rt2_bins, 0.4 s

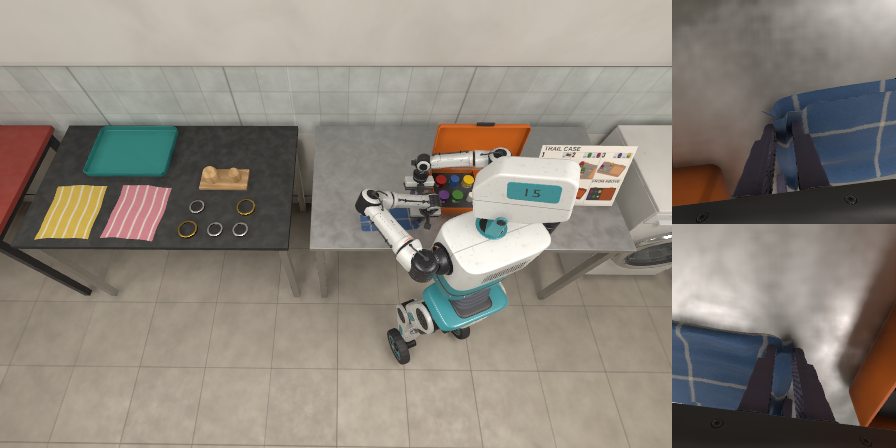R 462 -6 15, -21 11 -97, -31 -95 -4, 20. L 381 20 15, 24 -3 -97, 31 95 4, 20. Base. Camera -288 673 1530, 45 -17 -87, -36 -93 -1

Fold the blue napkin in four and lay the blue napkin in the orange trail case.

0 129 132 127 128 130 128 237 129 132 128 127 127 128 236 128 128 128
